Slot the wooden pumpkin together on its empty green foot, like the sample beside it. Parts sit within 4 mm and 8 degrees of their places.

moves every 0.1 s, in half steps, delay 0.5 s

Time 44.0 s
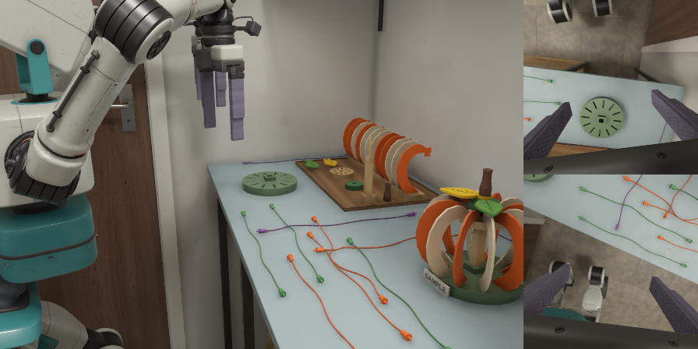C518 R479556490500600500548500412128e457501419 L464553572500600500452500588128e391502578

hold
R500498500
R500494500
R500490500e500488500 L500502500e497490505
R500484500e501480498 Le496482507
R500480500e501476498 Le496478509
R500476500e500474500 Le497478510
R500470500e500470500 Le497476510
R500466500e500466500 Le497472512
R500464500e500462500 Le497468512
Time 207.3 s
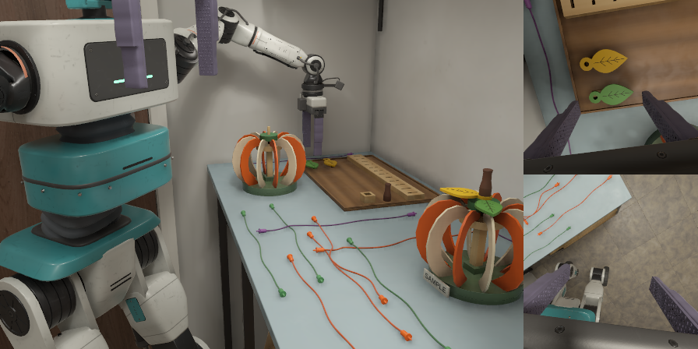C518 R475518395500600500453500411128e403463374 L537600619500600500523500403100e470503604

L500528500
hold
L499500502
L500500500500500500460
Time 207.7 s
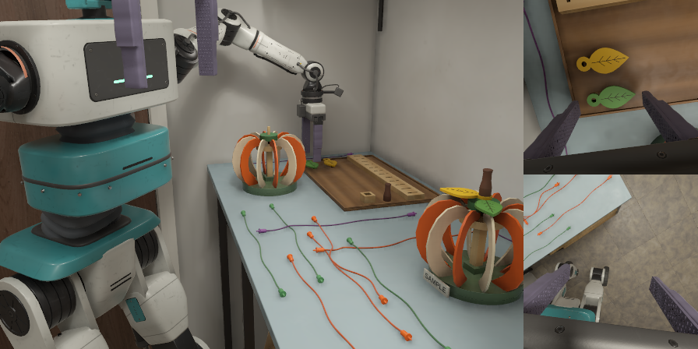C518 R475518395500600500453500411128e403463374 L537607619500600500522500403100e471504604

L500500500500500500460
L500500500500500500460
hold
L500500500500500500460
L500500500500500500490
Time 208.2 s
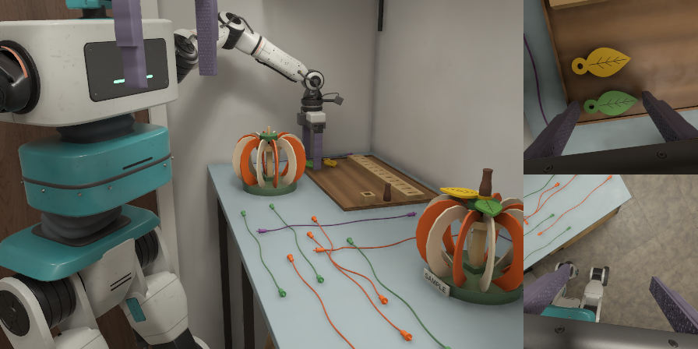C518 R474518395500600500453500411128e403463374 L537612619500600500522500402100e474507604

L500500500500500500490
L500500500500500500490
hold
hold
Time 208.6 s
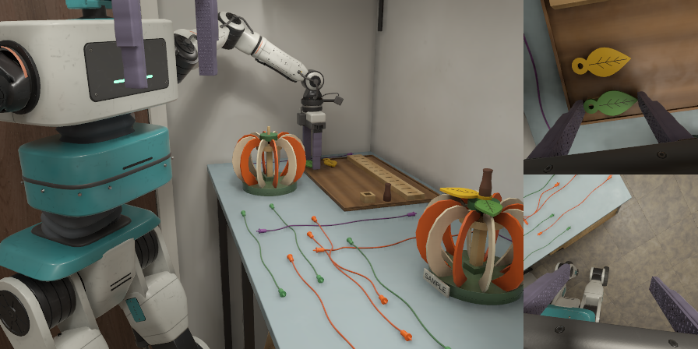C518 R475518395500600500453500411128e403463374 L537612619500600500522500402086e474507604

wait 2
L498480499
L496458494500502500500
L485434477500508500500e460470505
L472418457500516500500
L465410445498520499500
L458410440497520501500
L457410437496520503500
L455414433496522503500
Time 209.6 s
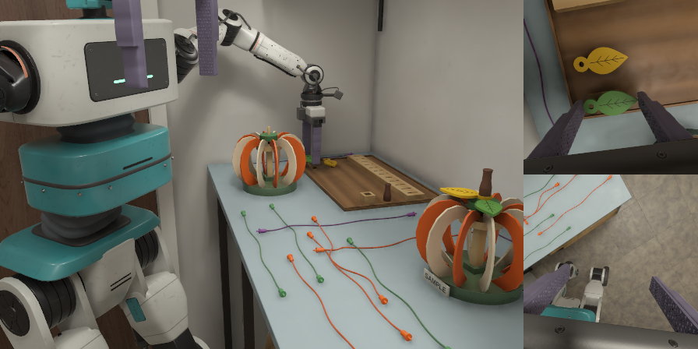C518 R475518395500600500453500411128e403463374 L535604617500600500520500402086e469503604

L447428425497524501500
L442442418497524501500e439474488
L438454412499524502500
L435466410499524502500
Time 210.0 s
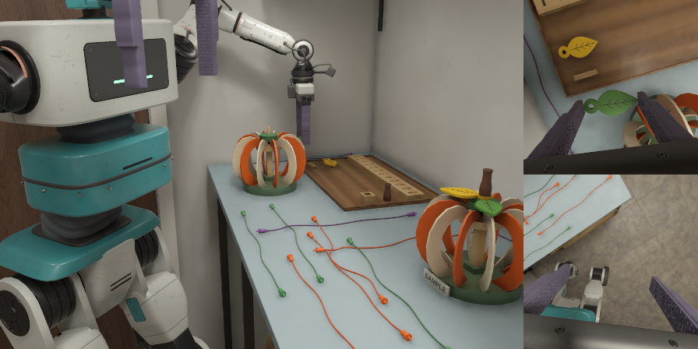C518 R475518395500600500453500411128e403463374 L527584604501600500505500400086e456491603

L436478413499524502500e453518501
L442488423499522502500e463550517
L459502447499516502500e480544517
L477510469499510502500e494518508
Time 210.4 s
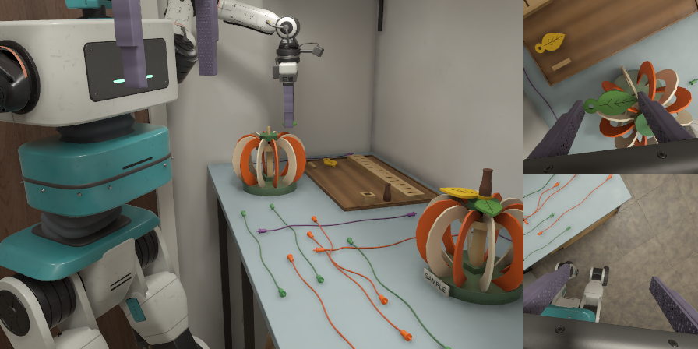C518 R474518395500600500453500411128e403463374 L514571587501600500487500401086e442484600

L490510484497506501500
L496504494
hold
hold
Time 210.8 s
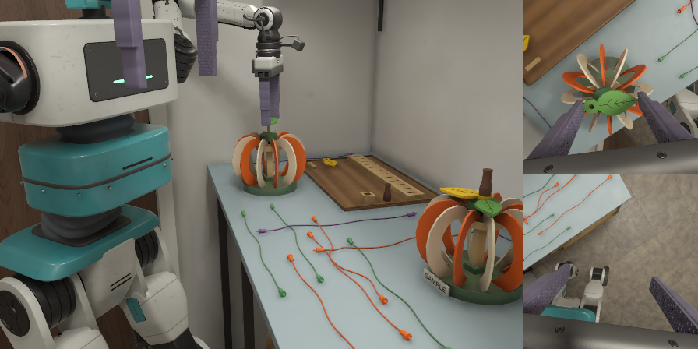C518 R474518395500600500453500411128e403463374 L503567573501600501473501404086e435488601

hold
L497502501499500502500
L496504500
L497506501
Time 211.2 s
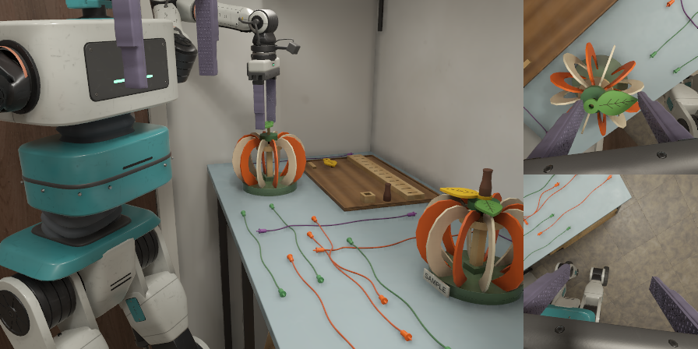C518 R474518395500600500453500411128e403463374 L501569570500600500469500405086e433490602

L500510500
L500512500
L500512500
L500510500
L500510500
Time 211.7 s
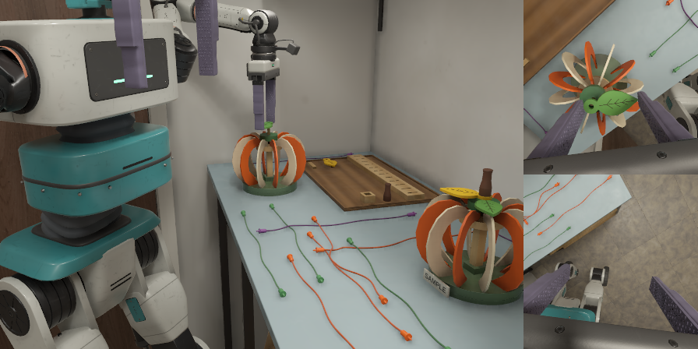C518 R475518395500600500453500411128e403463374 L500569570500600500469500405086e433490602

L500512500
L500512500
L500512500
L500510500
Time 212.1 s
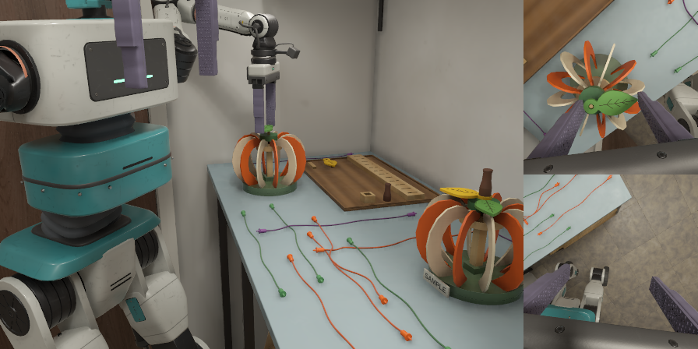C518 R475518395500600500453500411128e403463374 L500572570500600500469500405086e434491602

L500510500
L500510500
L500506500
hold
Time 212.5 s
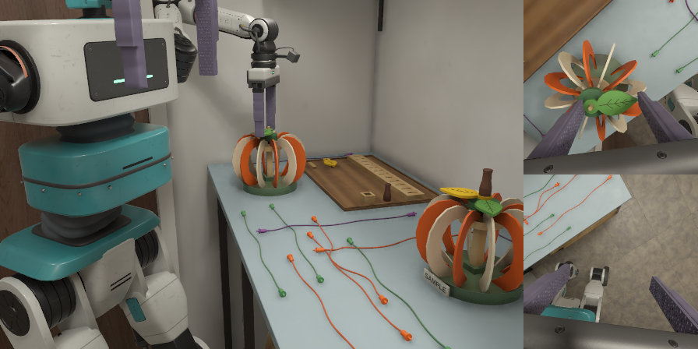C518 R475518395500600500453500411128e403463374 L500574570500600500469500405086e434491602

hold
L500500500499500502510
L500500500499500502507
hold
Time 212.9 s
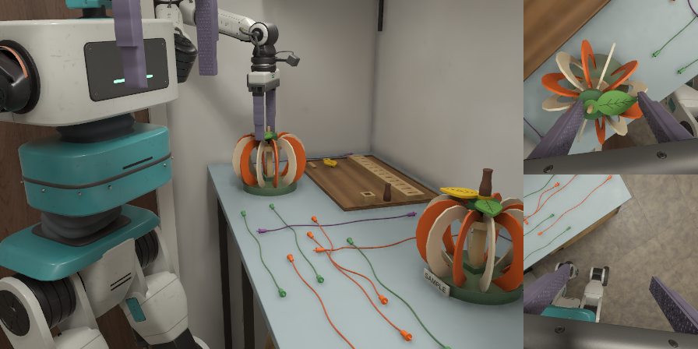C518 R475518395500600500453500411128e403463374 L500577570500600500469500405086e435491602

hold
L500496500
L502480501500496500500
L506466505500490500500
L518472518500474500500
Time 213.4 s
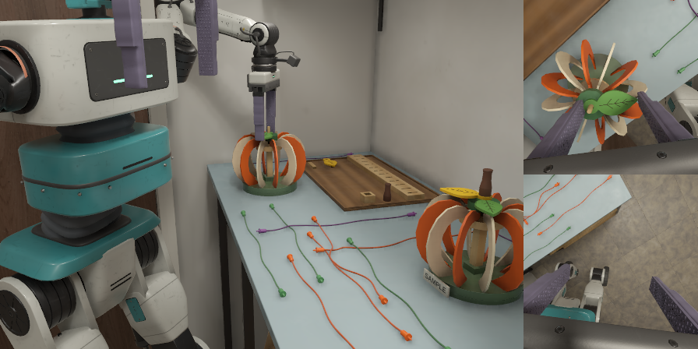C518 R475518395500600500453500411128e403463374 L500577570499600499469499405096e435491602

L536490535500454500500
L564508560500430500500
L583522581500412500460e561502507
L589536588500406500460e571512510
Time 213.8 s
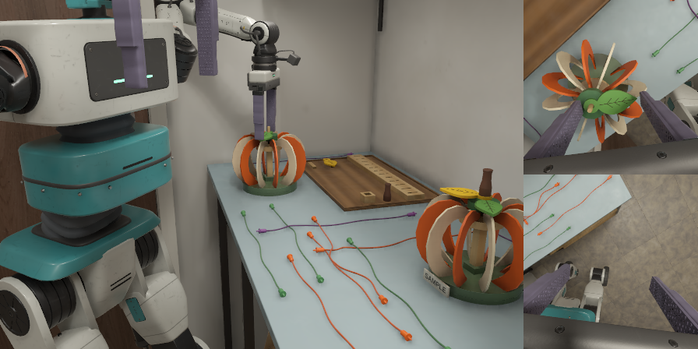C518 R475518395500600500453500411128e403463374 L501574570499600499471499404093e435490602

L587546587501404498460e572516508
L584554588503406499500e577524506
L582558587504408500468e581534504
L582560587504408500500e581544502
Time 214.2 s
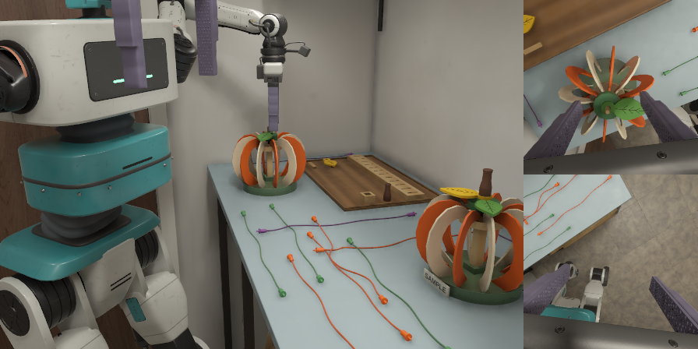C518 R474518395500600500453500411128e403463374 L509572578499600499504499400093e440489602

L580560586504408500500e581554497
L577560584503410499500e581566493
L570556576504418497500e574574489
L551546556504436497500
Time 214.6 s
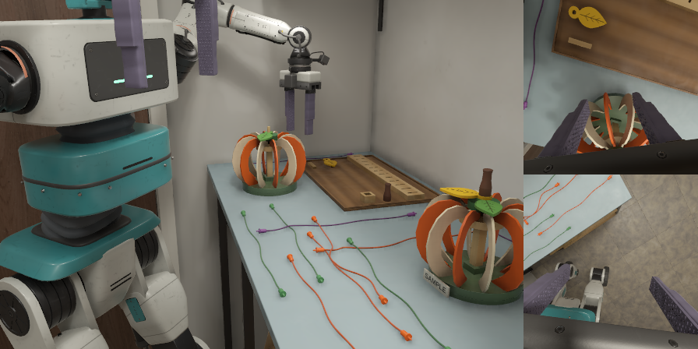C518 R474518395500600500453500411128e403463374 L528581596499600498568499427059e456493604

L531534533503456499500
L513518515503478499500
L505506504
hold
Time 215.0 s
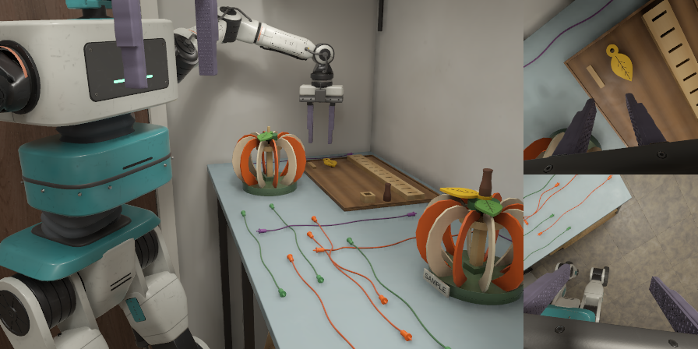C518 R475518395500600500453500411128e403463374 L547596617499600499600501495048e479509602

hold
L500524500
L501546498
L501554498
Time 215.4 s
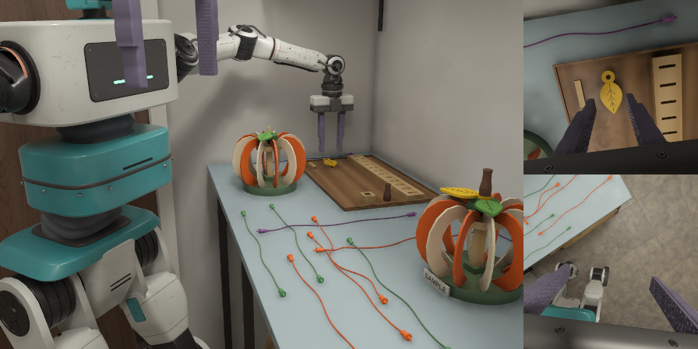C518 R475518395500600500453500411128e403463374 L552602623499600499597501523048e484515601

L500546500
L500526500
hold
L500500500
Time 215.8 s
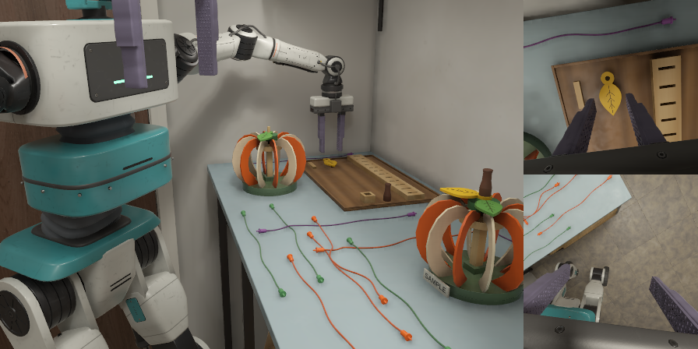C518 R474518395500600500453500411128e403463374 L552605623500600500597500522048e485517600

L500500500500500500460
L500500500500500500460
L500500500500500500460
hold
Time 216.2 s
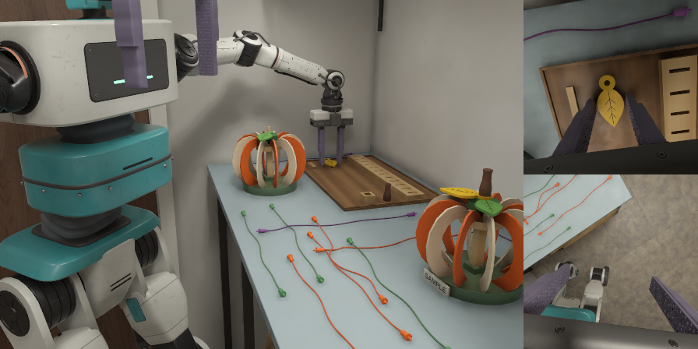C518 R475518395500600500453500411128e403463374 L553613623500600500597500522048e486519599

L500500500500500500490
L500500500500500500490
L500500500500500500490
hold
hold
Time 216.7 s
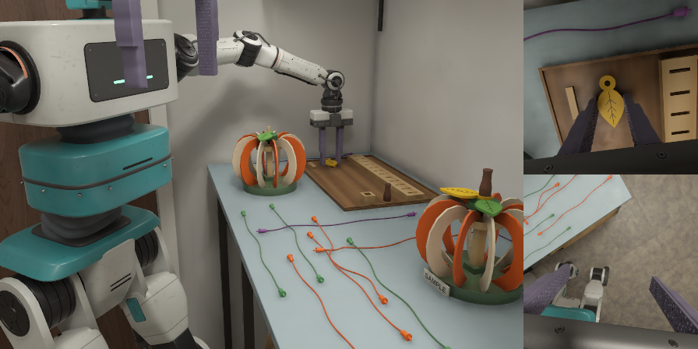C518 R475518395500600500453500411128e403463374 L553613623500600500597500522041e486519599

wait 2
L498478499500506500500
L494454495500516500500
L470436479500544500500
L446430460500574500500
L429426450500594500500
L421424444497602501500e413426509
L417426442498604504500e409440505
L417426442499604502500e409452500
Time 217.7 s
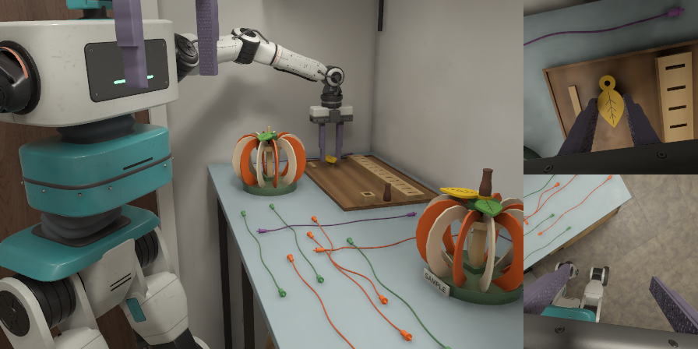C518 R475518395500600500453500411128e403463374 L552608622500600500599500517040e484516600

L417428442499604502500
L415432441498606504500
L411440437498606504500
L410452434498604504500
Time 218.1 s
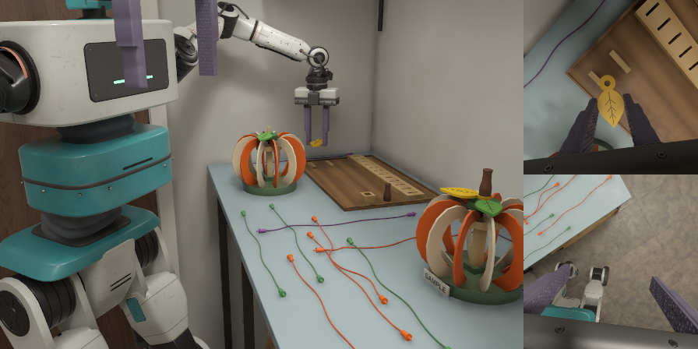C518 R475518395500600500453500411128e404463374 L536590611501600501584500445040e463495603

L413464433499600502500e411514490
L420476436496592503500e419560507
L442494454498570504500e447576517
L467508473499546502500e476560513
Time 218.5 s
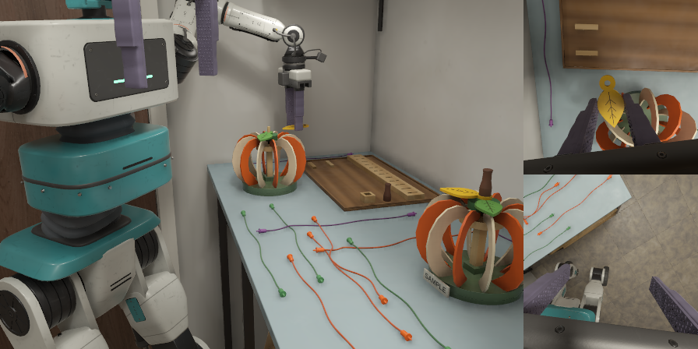C518 R474518395500600500453500411128e404463374 L520577600501600501530501405040e447488602

L486508487499524502500e492532507
L495502496499508502500
L501500498
hold
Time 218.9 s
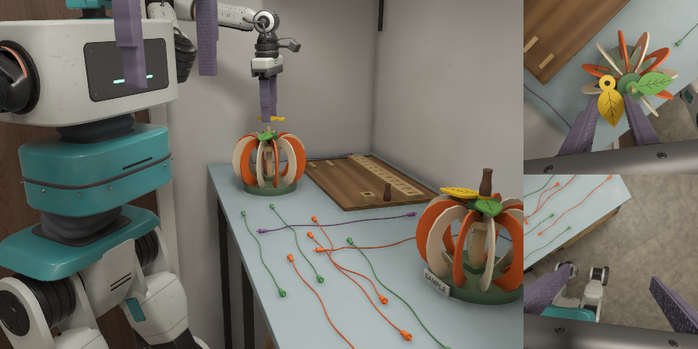C518 R474518395500600501453500411128e403463374 L500568585501600501452501412040e425496602

hold
hold
L497502501
L495506502
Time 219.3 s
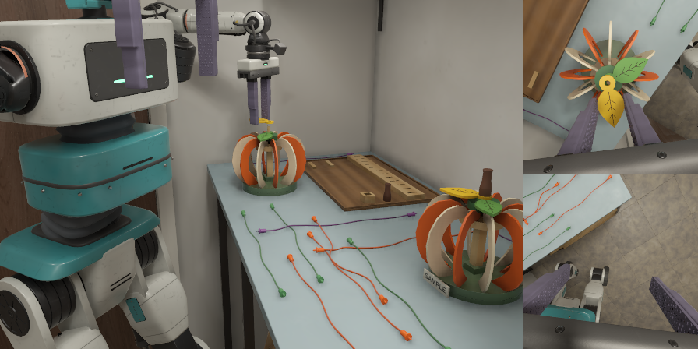C518 R475518395500600501453500411128e403463374 L497569583500600500439500421040e424500602

L495508502
L497510501
L500512500
L500512500
L500510500
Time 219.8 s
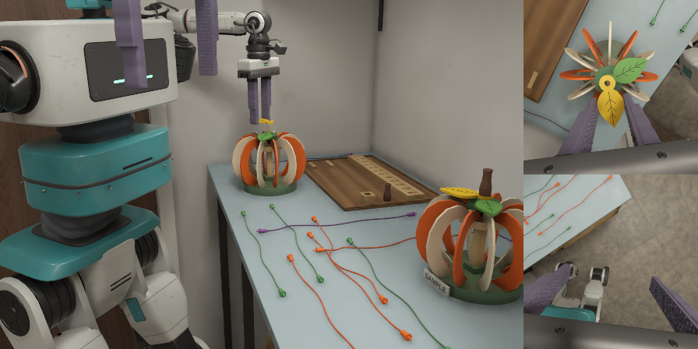C518 R475518395500600500453500411128e403463374 L497569583500600500439500421040e424500602

L500510500
L500512500
L500512500
L500512500
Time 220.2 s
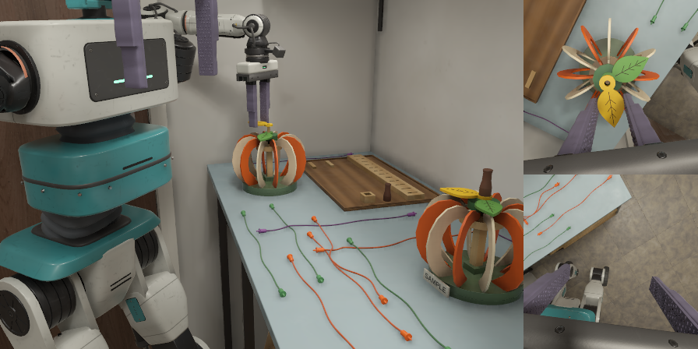C518 R475518395500600500453500411128e403463374 L496572583500600500439500421040e424501602

L500512500
L500508500
hold
hold
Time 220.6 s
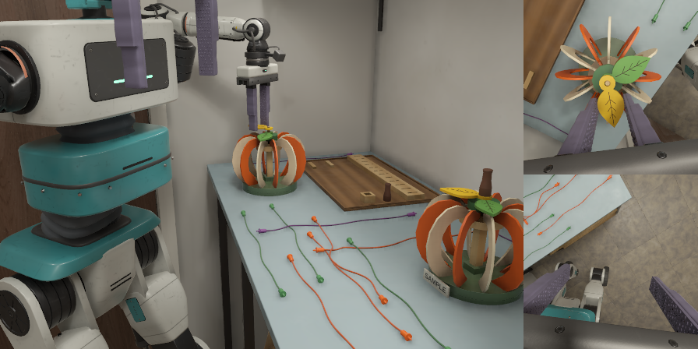C518 R475518395500600500453500411128e403463374 L496575583500600500439500421040e424501602

L500502500500500500510
L500502500500500500508
hold
hold
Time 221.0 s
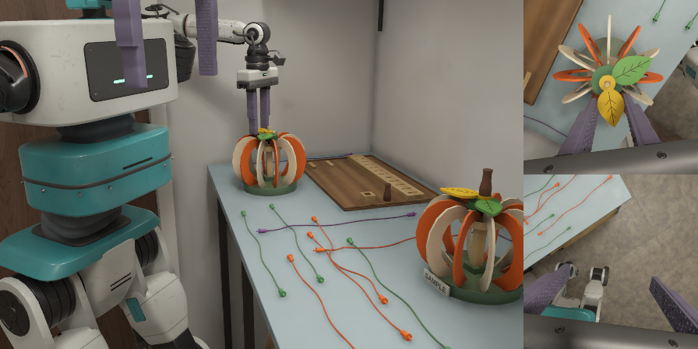C518 R474518395500600500453500411128e403463374 L496576583500600500439500421040e424501603

L500490500
L500472500
L509464495
L522472486500502500500
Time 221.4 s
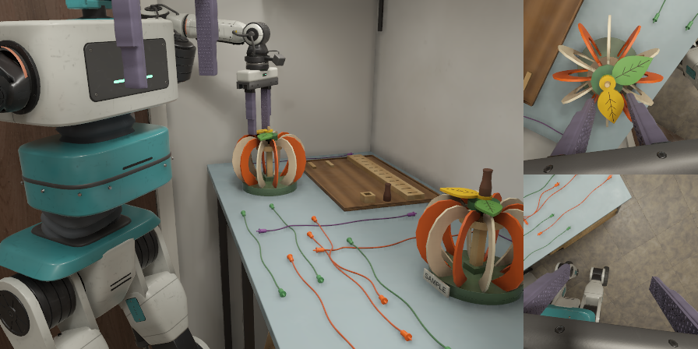C518 R475518395500600500453500411128e403463374 L496577583500600500439500421048e424501603

L548488474e562504519
L577504462499504502500
L596516453499506502500
L603524452500506500500
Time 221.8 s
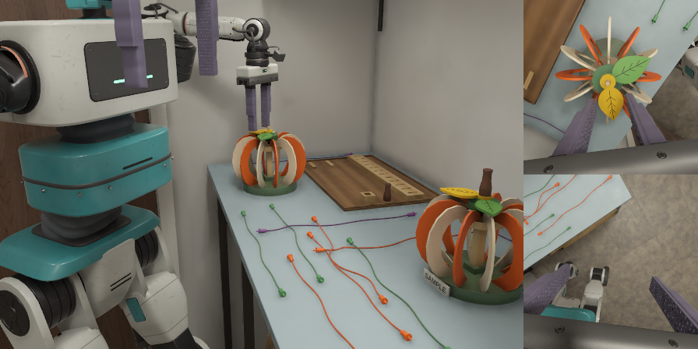C518 R475518395500600500453500411128e403463374 L496573583500600500439500421048e423501602

L603530452501504498491
L603534452499504497500
L606538452499506497500
L605540453501506498500
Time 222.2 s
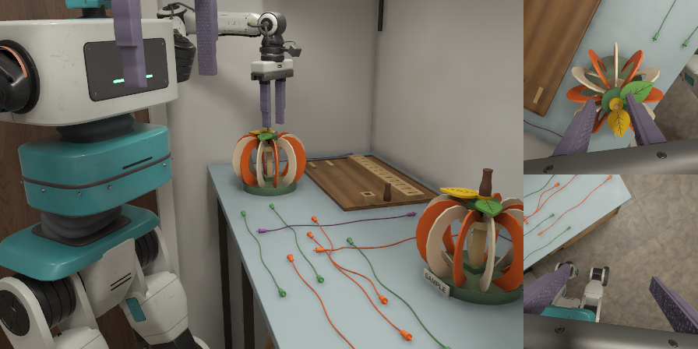C518 R475518395500600500453500411128e403463374 L512572575499600500436499423048e444501607

L605540453501506498500
L605540453502506496500
L605538453502506496500
L605538453501506498500e585556435
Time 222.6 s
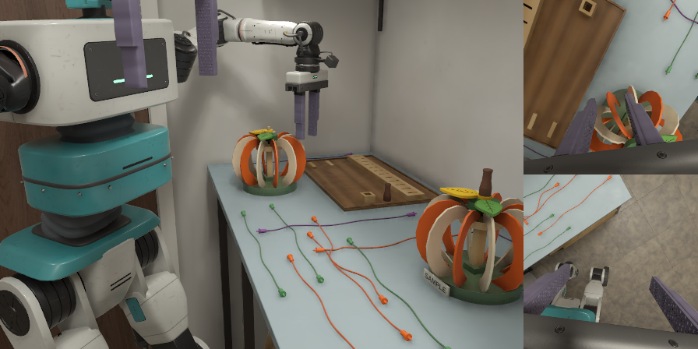C518 R474518395500600500453500411128e403463374 L534579564499600500434499425039e472509605

L600538455501506498500e578548427
L596536458502506496500e568538424
L577536466502506496500
L552530481
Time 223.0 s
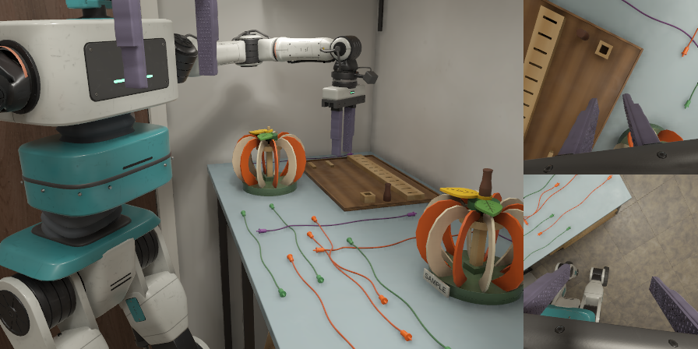C518 R475518395500600500453500411128e403463374 L556588553499600500430499428039e494524594

L528522493
hold
hold
hold
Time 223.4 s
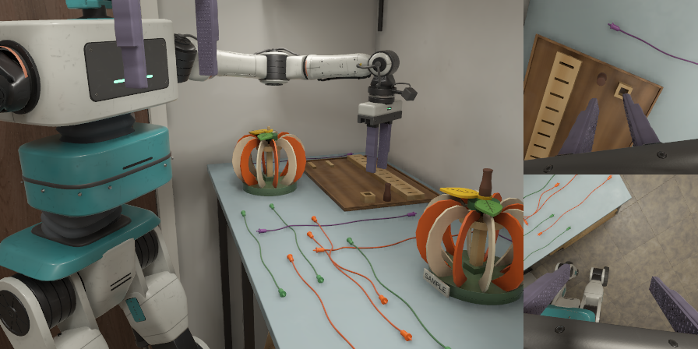C518 R475518395500600500453500411128e403463374 L574595544498600500428499431039e507532581

L502500501
hold
hold
L502518501
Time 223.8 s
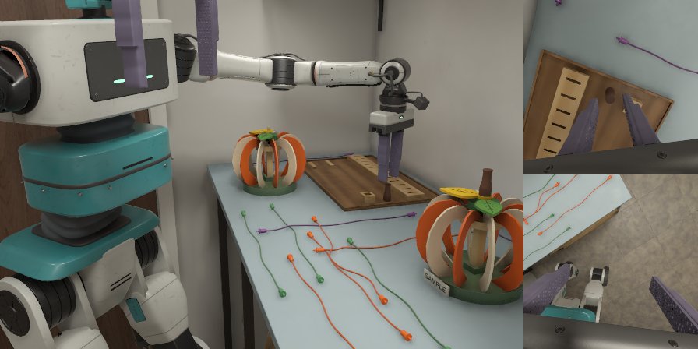C518 R475518395500600500453500411128e403463374 L579599542500600500427500432039e512534574

L502536501
L500548500
L500550500
L500546500
L500536500
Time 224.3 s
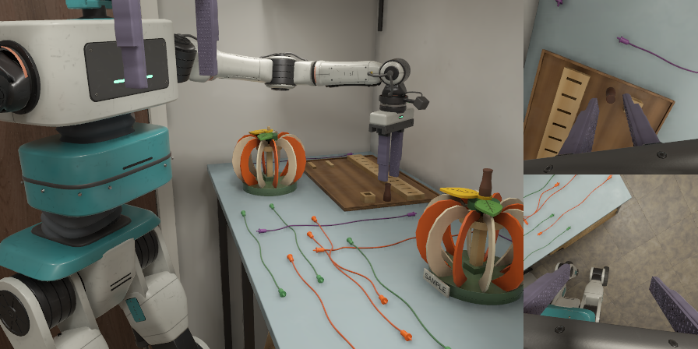C518 R474518395500600500453500411128e403463374 L579600542500600500427500432039e512535574

L500520500
hold
hold
L500500500500500500461
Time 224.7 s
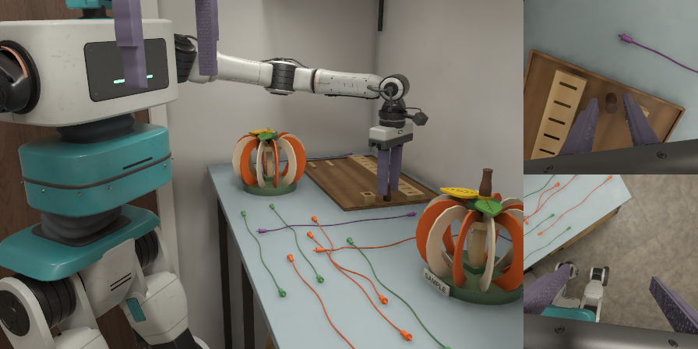C518 R475518395500600500453500411128e403463374 L579610542500600500427500432039e511537574

hold
hold
hold
hold
hold
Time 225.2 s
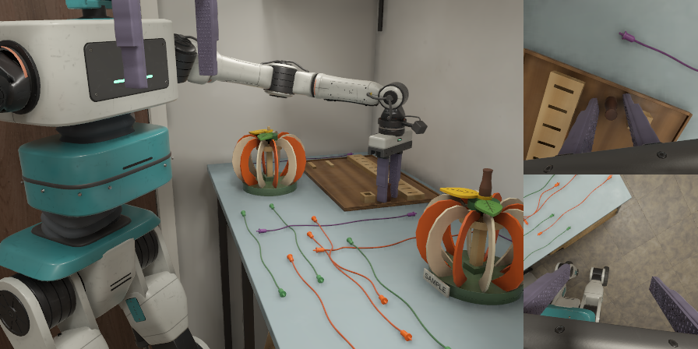C518 R475518395500600500453500411128e403463374 L579614542500600500427500432039e511539573

hold
hold
L499480502
L494458504
L474448512
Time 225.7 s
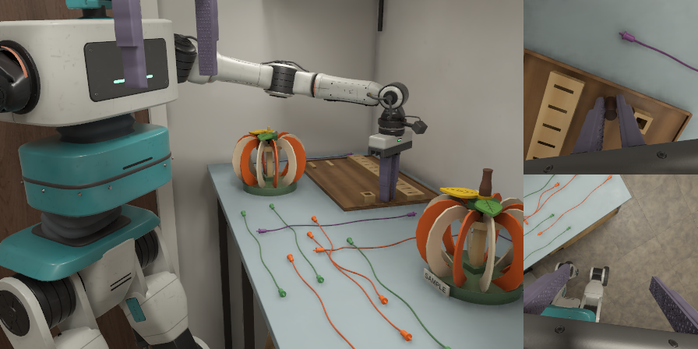C518 R475518395500600500453500411128e403463374 L579614542500600500427500432019e511539573

L449446522
L423442534
L404438542
L395440547499502502500
L393440546
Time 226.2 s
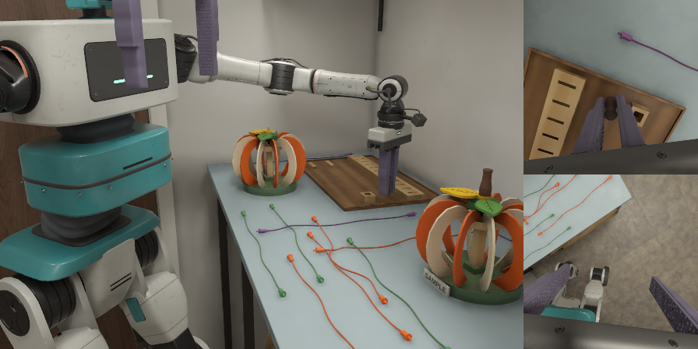C518 R475518395500600500453500411128e403463374 L577606543500600501427501432019e510536577

L394442544
L394442544
L396440545
L396440545e387442527
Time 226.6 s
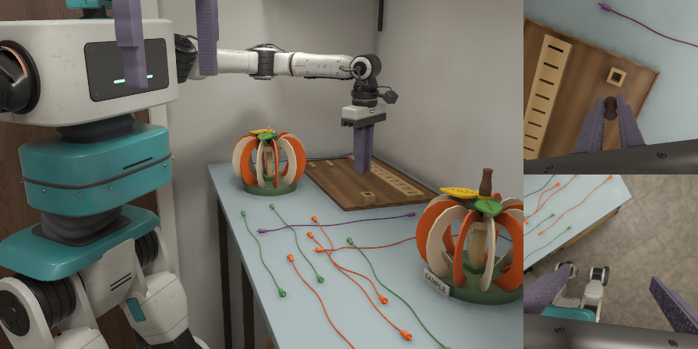C518 R475518395500600501453500411128e403463374 L558593552502600501427502432019e495525594

L395442547e380454517
L394446548e377464507
L401452548
L414458545
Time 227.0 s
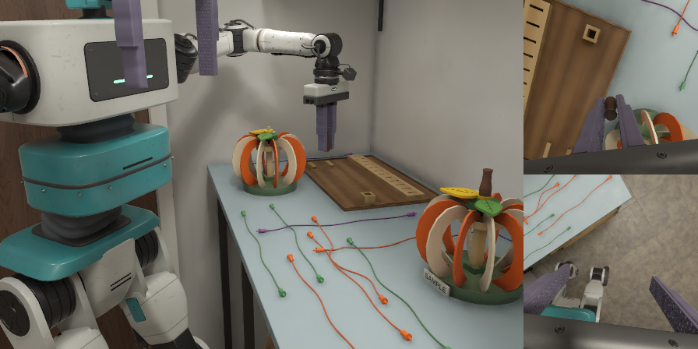C518 R475518395500600501453500411128e403463374 L538582561501600501426501432019e479513602

L437478534
L462496519
L485504508
L496502503
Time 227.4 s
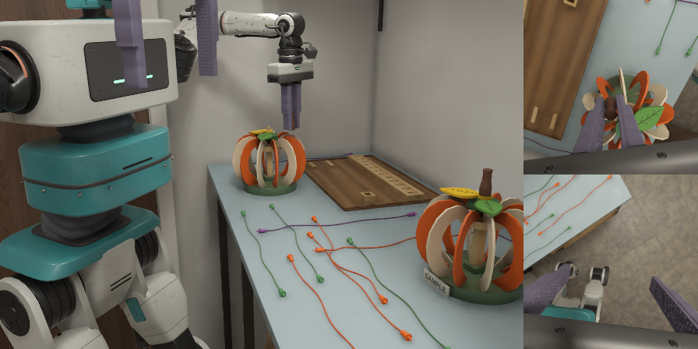C518 R475518395500600501453500411128e403463374 L516570571501600501426501432019e452502607

hold
hold
L499502502
L497506501
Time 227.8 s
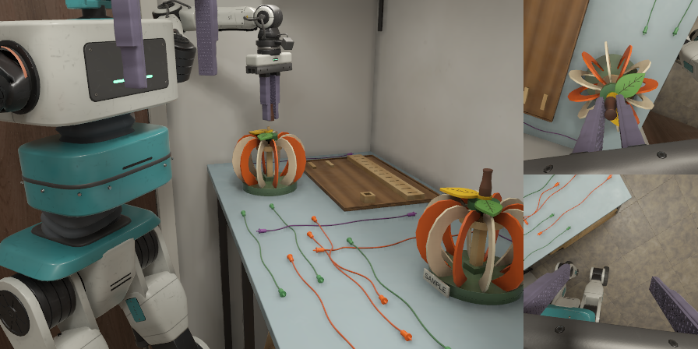C518 R475518395500600500453500411128e403463374 L504566577500600500426500432019e434499605

L497510501
L496510500
L496510500
L497510501
L500512500
